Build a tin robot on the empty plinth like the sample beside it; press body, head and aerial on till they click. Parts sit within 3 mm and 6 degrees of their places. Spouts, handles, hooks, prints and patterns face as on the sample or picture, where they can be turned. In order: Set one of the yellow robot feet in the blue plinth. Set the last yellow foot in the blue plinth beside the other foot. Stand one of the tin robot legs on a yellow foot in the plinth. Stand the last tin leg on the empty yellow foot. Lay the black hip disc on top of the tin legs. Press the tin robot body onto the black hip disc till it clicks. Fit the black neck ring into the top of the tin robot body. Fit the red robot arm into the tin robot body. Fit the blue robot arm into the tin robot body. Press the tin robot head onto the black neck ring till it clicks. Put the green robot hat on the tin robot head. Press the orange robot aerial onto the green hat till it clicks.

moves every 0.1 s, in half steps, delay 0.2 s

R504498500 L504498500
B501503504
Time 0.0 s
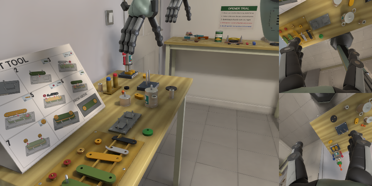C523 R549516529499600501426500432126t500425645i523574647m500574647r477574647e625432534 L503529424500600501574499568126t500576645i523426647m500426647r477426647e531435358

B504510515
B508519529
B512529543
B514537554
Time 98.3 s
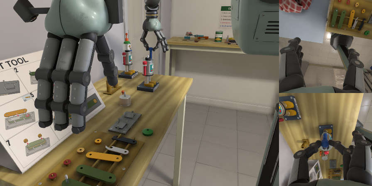C523 R513552527498600500592502461017t500480645i523578645m500515646r477577645e583462546 L481529326500600501530499595126t500576645i523426647m500426647r477426647e538436283

R502534500
R502534500
R502532500
R502526500
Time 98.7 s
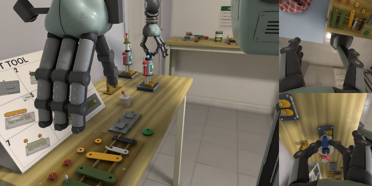C523 R513559527498600500592501462017t500480645i523578645m500515646r477577645e581465546 L481529326500600501530499595126t500576645i523426647m500426647r477426647e538436283

R502518500t500511496m500485495
R502512498e490500497
R502506498e492496497
R502502500
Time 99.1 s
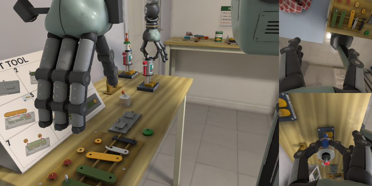C523 R513565527498600500592501462017t500481645i523578645m500515647r477577645e580467547 L481529326500600501530499595126t500576645i523426647m500426647r477426647e538436283

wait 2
R502500500t500508497m500489496
Rt500503499m500496499
R502498500t500499500m500501500
hold
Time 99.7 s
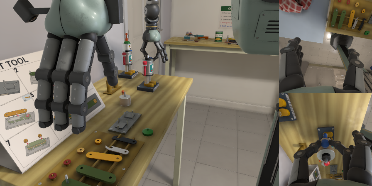C523 R513565527498600500592502462017t500481644i523578645m500515647r477577645e580467546 L481529326500600501530499595126t500576645i523426647m500426647r477426647e538436283

Rt500499500
R502496498t500499500m500501500
R502486498t500497500m500503500
R502472498t500492500i500508496m500509500r500508496
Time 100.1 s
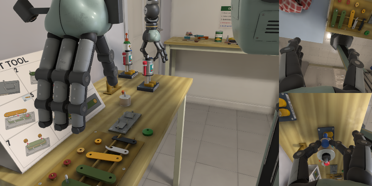C523 R512565527498600500592502462020t500479645i523578645m500517647r477577645e580467546 L481529326500600501530499595126t500576645i523426647m500426647r477426647e538436283

R495458486t500489500i500514492m500511500r500516491
R484450467t500488500i500517489m500512500r500517491
R470464442t500488500i500515489m500512500r500516490
R460488419500502498500t500488500i500511492m500512500r500511492e428474471
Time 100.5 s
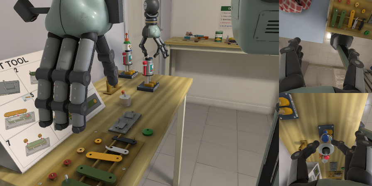C523 R511558525498600500592502461036t500472645i523587641m500525647r477587640e580465546 L481529326500600501530499595126t500576645i523426647m500426647r477426647e538436283

R454506409t500487500i500508494m500512500r500507494e416482464
R452514408500502500500t500487500i500505496m500512500e417488460
R456522411500504500500t500489500m500510500
R458528413t500494500i500502499r500503497
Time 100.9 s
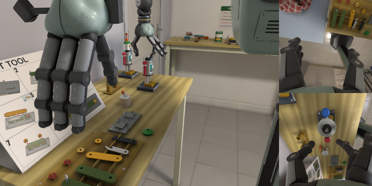C523 R503556510499600500592501461059t500460645i523600631m500537647r477600632e566460540 L481529326500600501530499595126t500576645i523426647m500426647r477426647e538435283

R460536417498502500500
R461542421
R461548423500502500500
R463552427r500504497
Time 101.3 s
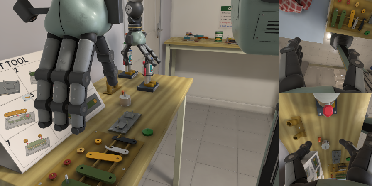C523 R492564488500600500591500458078t500451645i523603629m500547647r477600631e548461531 L481529326500600501530499595126t500576645i523426647m500426647r477426647e538436283

R469550434498502502500e442528444
R474546442498502502500r500502498e451528449
R481538459
R488532471
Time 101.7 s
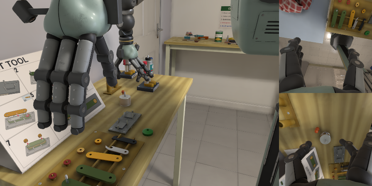C523 R484574474500600500590500457078t500451645i523603629m500547647r477602630e533468518 L481530326500600501530499595126t500576645i523426647m500426647r477426647e538436283

R493522483
R498514494
R502506500500500500500
hold
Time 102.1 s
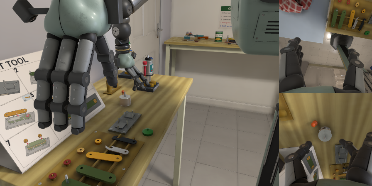C523 R480581467500600500590500457078t500451645i523603629m500547647r477603629e527473512 L481529326500600501530499595126t500576645i523426647m500426647r477426647e539436283

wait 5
R502500502
hold
hold
R504498502
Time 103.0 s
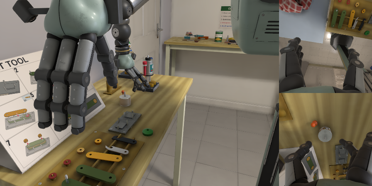C523 R480582467500600500590500457078t500451645i523603629m500547647r477603629e527473512 L481529326500600501530499595126t500576645i523426647m500426647r477426647e539436283

hold
R502500502t500501500m500499500
R502514502t500505500m500496500
R504528504
R506540504m500496500
R504544502m500496500
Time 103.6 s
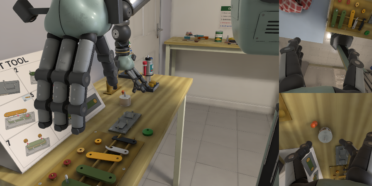C523 R480584467500600500590500457074t500453645i523603629m500545647r477603629e527474512 L481529326500600501530499595126t500576645i523426647m500426647r477426647e539436283

R502538500t500503500m500496500
R502530500t500504500m500495500
R504520502t500505500m500495500
R504510502t500505500m500495500
